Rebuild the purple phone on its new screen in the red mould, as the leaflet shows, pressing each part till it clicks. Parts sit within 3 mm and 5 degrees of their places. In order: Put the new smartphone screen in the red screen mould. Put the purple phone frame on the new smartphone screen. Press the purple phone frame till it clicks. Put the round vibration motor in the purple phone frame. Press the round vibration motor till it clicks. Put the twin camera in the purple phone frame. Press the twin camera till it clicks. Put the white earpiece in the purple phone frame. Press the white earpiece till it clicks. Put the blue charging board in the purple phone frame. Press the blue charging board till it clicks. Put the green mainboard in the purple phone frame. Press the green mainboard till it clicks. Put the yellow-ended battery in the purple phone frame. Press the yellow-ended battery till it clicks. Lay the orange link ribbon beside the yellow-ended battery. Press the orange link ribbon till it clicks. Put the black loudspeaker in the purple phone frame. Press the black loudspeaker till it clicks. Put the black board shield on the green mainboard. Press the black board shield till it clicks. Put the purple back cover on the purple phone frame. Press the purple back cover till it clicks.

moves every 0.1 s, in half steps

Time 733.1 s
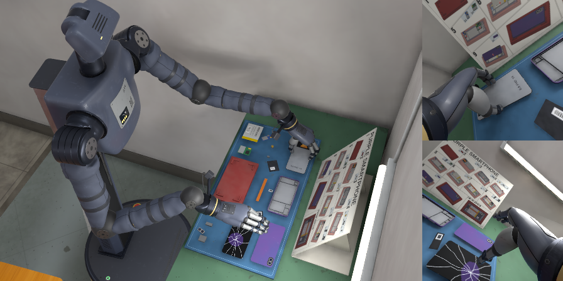C551 R516855453544590494587456476096t515488623i521606624m504606625r487607622l472604602e399850453 L570878542501600500407500537057t515489624i524419625m506416625r490460563l479460557e474833583

Lr500500497l501500498
Lr500500497l500500498
Lr500500497l500500498
hold
Lr500499497l500499498
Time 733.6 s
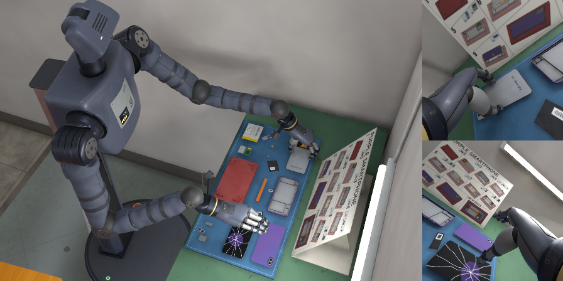C551 R516855453544590494587456476096t515488623i521606624m504606625r487607622l472604602e399850453 L570878542501600500407501537057t515489624i524419625m506416625r490460559l479460554e474833583

L500494500
L498484498
L495468497498500498500r500499498l500499498
L485458494497500494500
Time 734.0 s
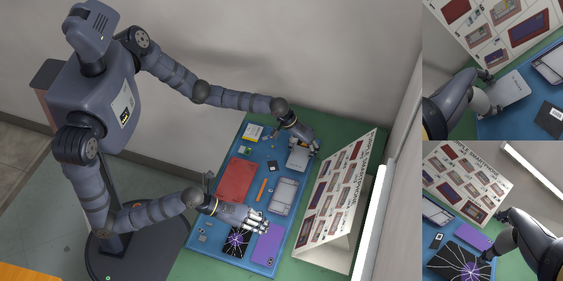C551 R517855453544590494587456476096t515488623i521606624m504606625r487607622l472604602e399850453 L569874541501600499407502537057t514489624i524419626m506416625r490459557l478459552e474833583

L455464483494500485500
L427478471488500474500r499498499
L409484463485500468500
L405484462485500468500
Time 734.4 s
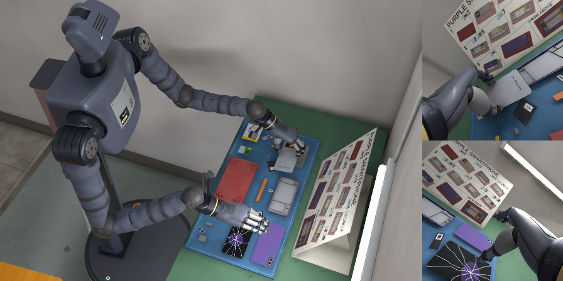C551 R516855453544590494587456476096t515488623i521606624m504606625r487607622l472604602e399850453 L554869535521597491410523536057t514489624i524419626m506416625r490457556l478458551e458843588

L403488460488500476500e401540517
L402492456491500483500e418526517
L406496454497500494500e439516513
L406500454503502506500e460508504
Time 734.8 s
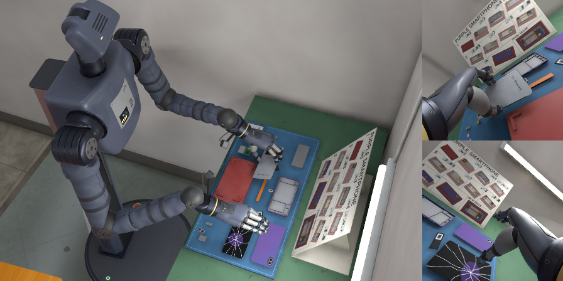C551 R516855453544590494587456476096t515488623i521606624m504606625r487607622l472604602e399850453 L534867526530595487412533535057t514489624i524419626m506416625r490457556l478458551e440849591

L410504455507502519500e486502500
L414508455510500527500e509498495
L419510458515500530500e527496492
L425510461515500532500e537494488
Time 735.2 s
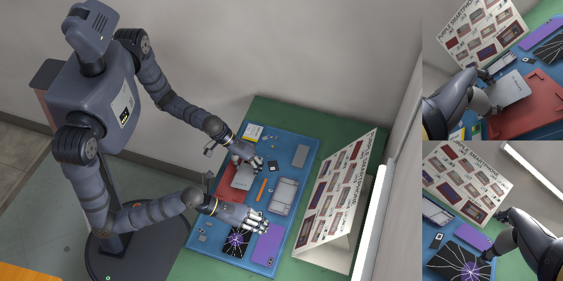C551 R516855453544590494587456476096t515488623i521606624m504606625r487607622l472604602e399850453 L515869517512599495408513537057t514489624i524419626m506416625r490457556l478458551e440849590

L441512471510500527500e533492491
L458514480507500519500e519496489
L478510489
L493502495501502504500
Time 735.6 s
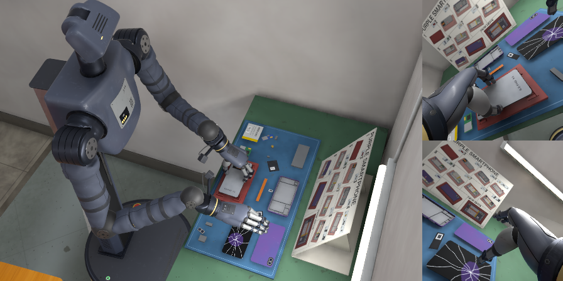C551 R516855453544590494587456476096t515488623i521606624m504606625r487607622l472604602e399850453 L507871513501600500407501537057t514489624i524419626m506416625r490457556l478458551e444849588

L500500500
hold
hold
hold
L502510502500498500500
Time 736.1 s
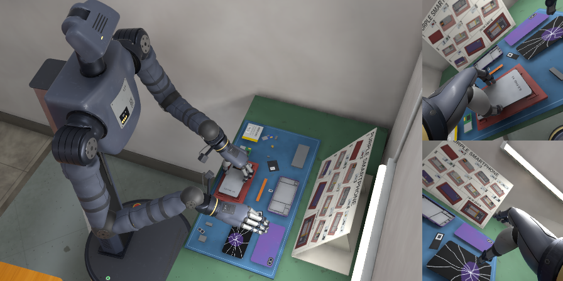C551 R516855453544590494587456476096t515488623i521606624m504606625r487607622l472604602e399850453 L507871513500600499407500538057t514489624i524419626m506416625r490457556l478458551e444849588

L503520504500496500500
L503518504500496500500
L502512502
hold
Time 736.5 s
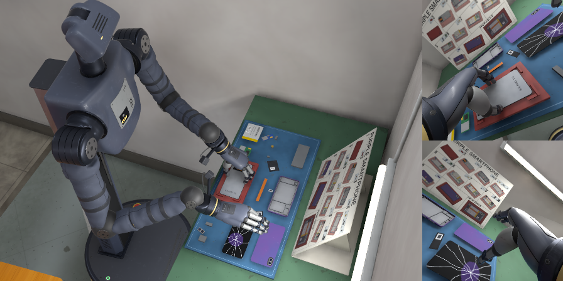C551 R516855453544590494587456476096t515488623i521606624m504606625r487607622l472604602e399850453 L507875514500600499406500535057t514489624i524419626m506416625r490457556l478458551e443849588

hold
hold
hold
Lt501492500i499503500m500502500r500501502l500501501
Lt501499500i499498500m500499500r500502506l501501503
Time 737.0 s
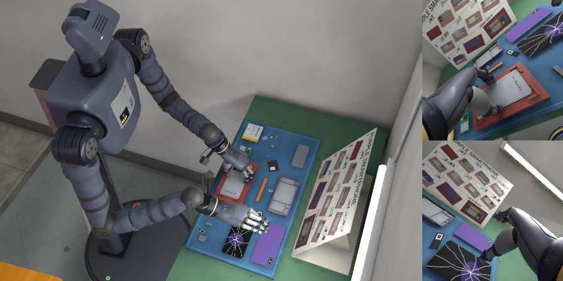C551 R516855453544590494587456476096t515488623i521606624m504606625r487607622l472604602e399850453 L507875514500600499407500535057t514489624i524419626m506416625r490458557l478459552e443849588

Lt501504500i499495500m500498500r501503507l501503506
L500500500t501505500i500494500m500497500r500502507l501502507
Li500496500m500498500
Lt500502500r500500502
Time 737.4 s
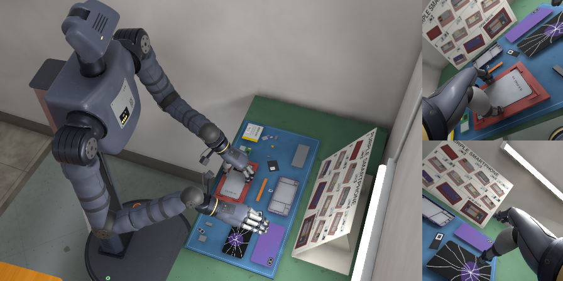C551 R516855453544590494587456476096t515488623i521606624m504606625r487607622l472604602e399850453 L507875514500600500407500535065t515493624i524413626m506413625r490460565l479461559e443849588

Lr500500502
L500498500l500500501
L500484500
L500470500
L500466500
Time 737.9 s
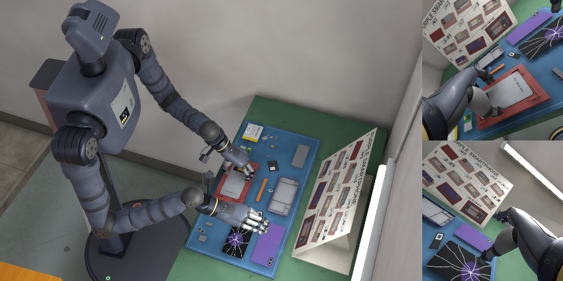C551 R516855453544590494587456476096t515488623i521606624m504606625r487607622l472604602e399850453 L507871514500600500407500536065t515493624i524413626m506413625r490460566l478461560e444849588

L498470500
L500480500
hold
hold
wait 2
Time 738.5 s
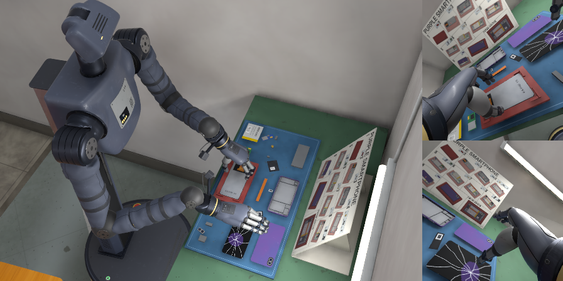C551 R516855453544590494587456476096t515488623i521606624m504606625r487607622l472604602e399850453 L507868514500600500407500535065t515493624i524413626m506413625r490460566l478461560e445848587

Li500499500m500501500
Lt500504500i498494500m499511498
Lt500511500i495488500m499534480
Lt500516499i493484498m499540461
Lt500514499i494488498m500528458
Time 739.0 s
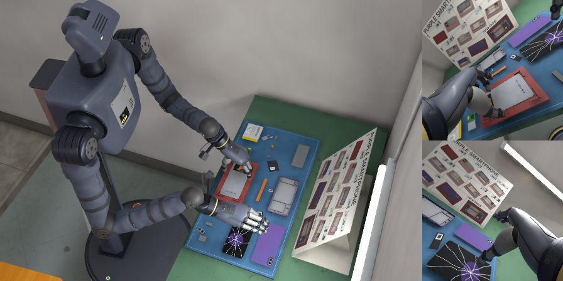C551 R516855453544590494587456476096t515488623i521606624m504606625r487607622l472604602e399850453 L507868514500600500407500535065t515504624i519401625m505446605r490460566l478461560e445848587

Lt500508498i498494498m500508472
Lt500503499i498498499m501501488
Lm501501494
hold
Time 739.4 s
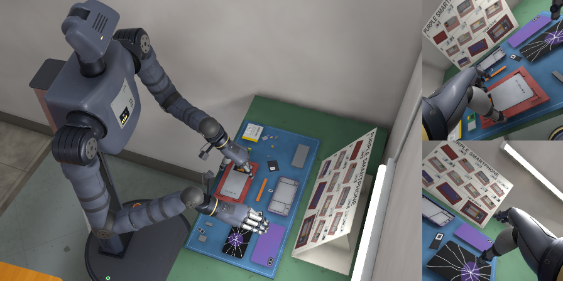C551 R516855453544590494587456476096t515488623i521606624m504606625r487607622l472604602e399850453 L507868514500600500407500535072t515512623i515394623m506456576r490460566l478461560e445848587

hold
L514496496495500493500t500492502i500508502
L529494489490500485500t500488503i500513504r500500499l501500499
L542494483484500478500t501472504i501529504m500500497r500499498l501499498
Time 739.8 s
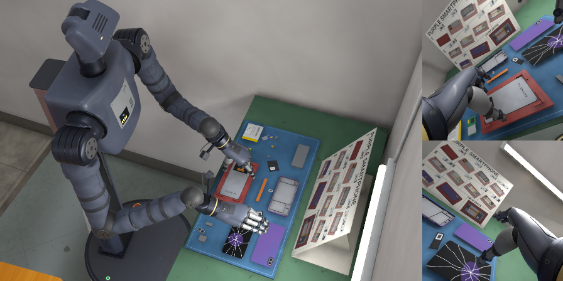C551 R516855453544590494587456476096t515488623i521606624m504606625r487607622l472604602e399850453 L511867512505600496407506535062t515506625i515401625m506457574r490460566l479461560e445848587

L550494480482500474500t500493501i500508501m500500499r500499500l500499500
L561494476484502474500t500477500i501523499m500500498r500500498l500500499
L571496473486502476500t502461493i503537491m500500497r500500497l500500497e526492496
L580502465492500489500t500512498i500486498m500500502r500500501l500500501e563476490
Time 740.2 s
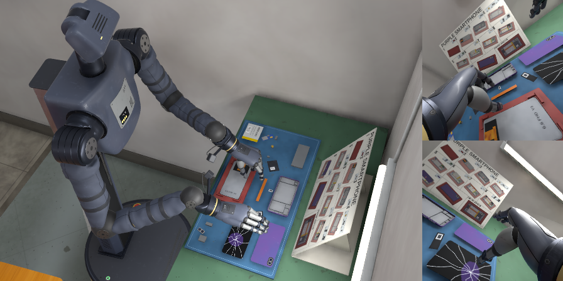C551 R516855453544590494587456476096t515488623i521606624m504606625r487607622l472604602e399850453 L524866507523596484410527534017t515476626i516433626m506457571r490460564l479461558e447848587

L586508464502500502500m500500502r500500502l500500502e587466472
L584510465510502515500l500500502e599452460
L572514469516502524500m500500501r500500501e594446451
L563512474518500526500e580446441
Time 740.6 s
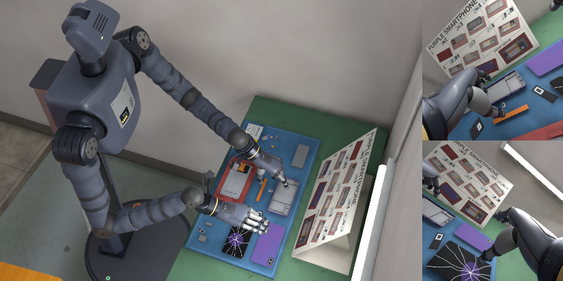C551 R517855453544590494587456476096t515488623i521606624m504606625r487607622l472604602e399850453 L541868500514599490408517536056t515502625i515404626m506457574r490460566l478461559e467838580

L553514476518500524500
L538520484513500516500
L521526493505500509500
L508520499503500504500
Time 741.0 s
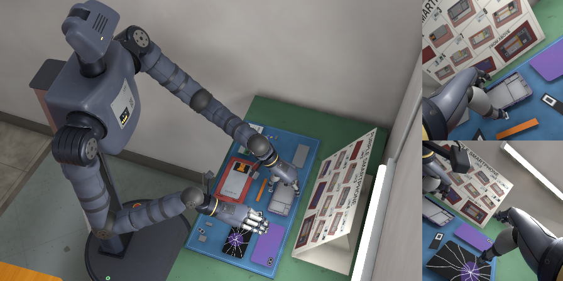C551 R516855453544590494587456476096t515488623i521606624m504606625r487607622l472604602e399850453 L549873496501600500407501537058t515503625i515404625m506457574r490460566l478461559e476830569

hold
L500500500500500500500
hold
hold
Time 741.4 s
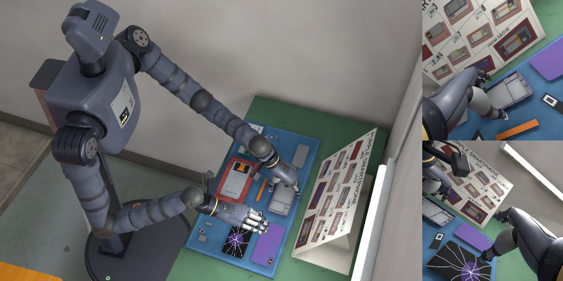C551 R516855453544590494587456476096t515488623i521606624m504606625r487607622l472604602e399850453 L549874496500600500407500537058t515503625i515404625m506457574r490460566l478461559e476830568

L500512500
L498526500
L498528500
L500522500
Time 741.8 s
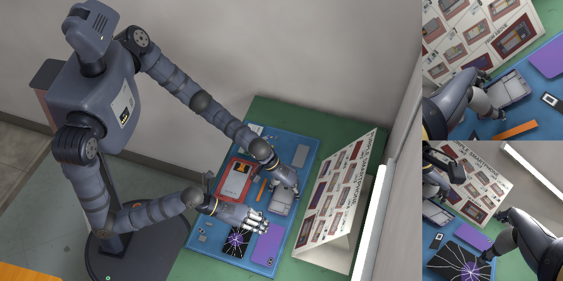C551 R516855453544590494587456476096t515488623i521606624m504606625r487607622l472604602e399850453 L549878496500600500407500537058t515503625i515404625m506457574r490460566l478461559e475831568

L500512498
hold
hold
Lt500496500i500504500
Li500505500
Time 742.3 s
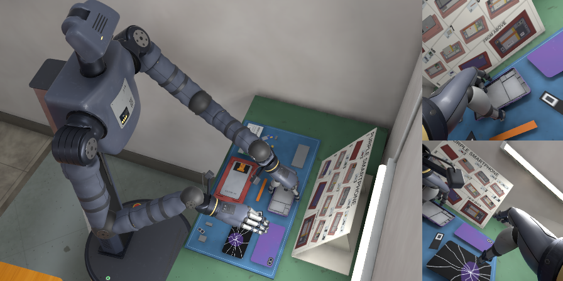C551 R516855453544590494587456476096t515488623i521606624m504606625r487607622l472604602e399850453 L549879496500600500407500537056t515502625i515405625m506457574r490460566l478461559e475831567

Lt500496500i500505500
Lt500496499i500505497
Lt500496497i500505494
Lt500496499i500503500
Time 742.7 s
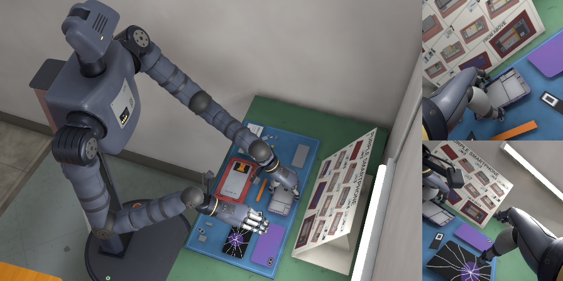C551 R516855453544590494587456476096t515488623i521606624m504606625r487607622l472604602e399850453 L549879496500600500407500537050t515498623i515410622m506457574r490460566l478461559e475831567

Lt500494501i500505503m500500499r500500499l501500499
Lt500490502i501511504m500500497r500500497l501500497
Lt500489502i501513502
Lt500487501i500513499m500500497r500500497
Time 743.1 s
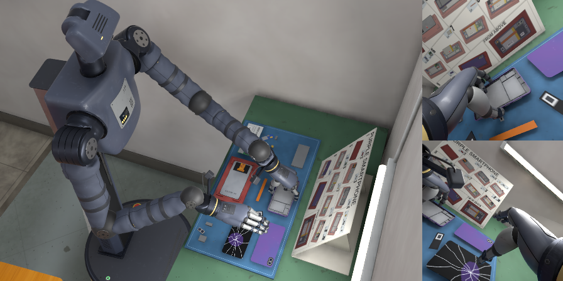C551 R516855453544590494587456476096t515488623i521606624m504606625r487607622l472604602e399850453 L549879496500600500407500537049t515498624i516411625m506457572r490460564l479461557e475831567

Li500512498m500500497r500500497l500500498
Lm500500497l500500498
Lm500500497r500500497l500499498
hold
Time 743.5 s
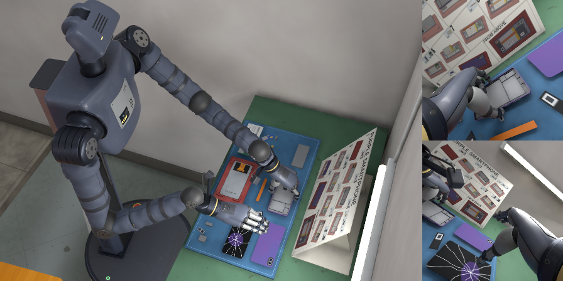C551 R516855453544590494587456476096t515488623i521606624m504606625r487607622l472604602e399850453 L549879496500600500407500537049t515498624i515412624m506457568r490460560l479460555e475831567

L500492500m500500497r500499497l500499498
L498482502
L496466503498500498500m500500497r500499498l500499498
L489458506495500497500
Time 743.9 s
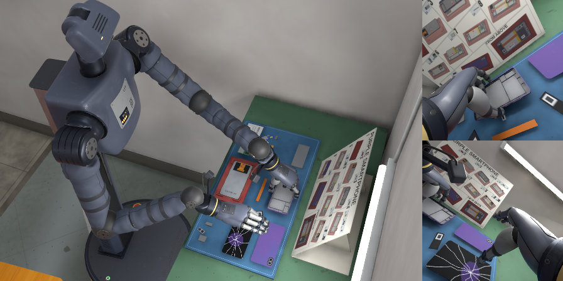C551 R516855453544590494587456476096t515488623i521606624m504606625r487607622l472604602e399850453 L549876496501600500407501537049t515498624i515412624m506457565r490459558l478459552e475831568

L468462515490500487500
L445474523484500476500m500499499r499499499l500499499
L430480529481500471500
L424480532482500472500
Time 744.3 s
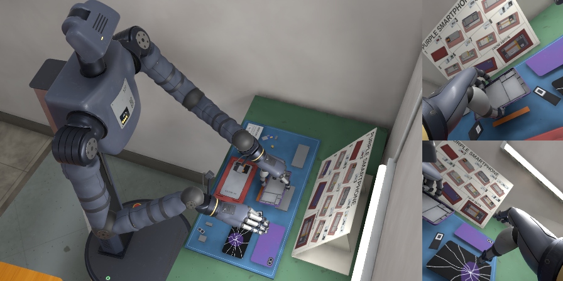C551 R517855453544590494587456476096t515488623i521606624m504606625r487607622l472604602e399850453 L540869500515598489409518536049t515498624i515412624m506456563r490458557l478458551e466839581

L416486533487500482500e430532572
L408494534
L414502532505500509500
L425510528514500522500
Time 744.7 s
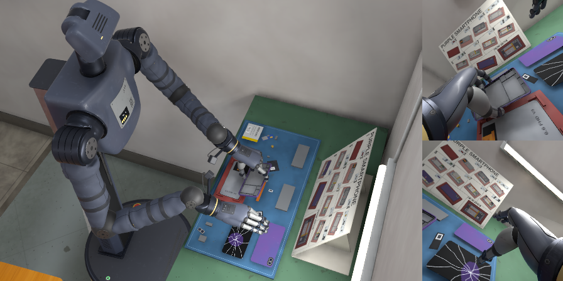C551 R516855453544590494587456476096t515488623i521606624m504606625r487607622l472604602e399850453 L522867507521597485410525535049t515498624i515412624m506456563r490458556l478458551e453845593

L439514524519500529500
L446516518521500529500
L458516515516502524500
L471516511511502519500
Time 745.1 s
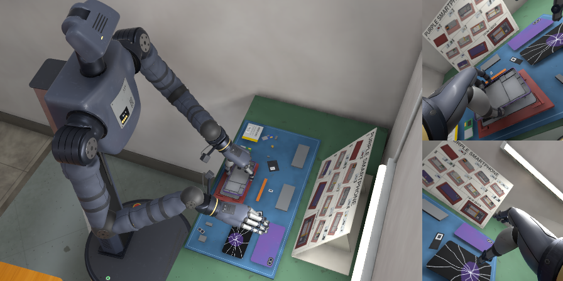C551 R517855453544590494587456476096t515488623i521606624m504606625r487607622l472604602e399850453 L509870512502600497407503537049t515498624i515412624m506456563r490458556l478458551e452845593

L485510506508500511500
hold
hold
hold
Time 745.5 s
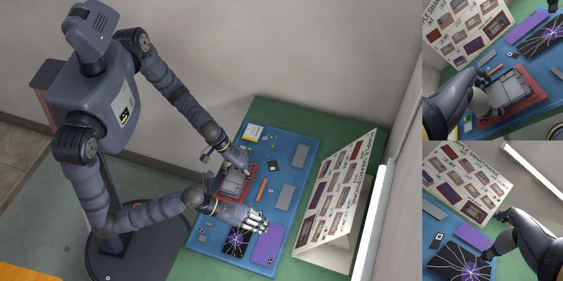C551 R516855453544590494587456476096t515488623i521606624m504606625r487607622l472604602e399850453 L507871513498600501407497537049t515498624i515412624m506456563r490458556l478458551e452845592

hold
L498512500500498500500
L498522500
L498520500
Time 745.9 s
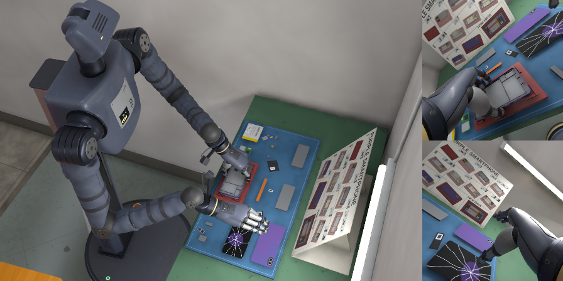C551 R516855453544590494587456476096t515488623i521606624m504606625r487607622l472604602e399850453 L507874513498600501407497537049t515498624i515412624m506456563r490458556l478458551e451845592

L500512500
L500506500
Lt501490500i501509500r500499499
Lt500497500i500503500r500499500
Lt500501500i500499501r500501500
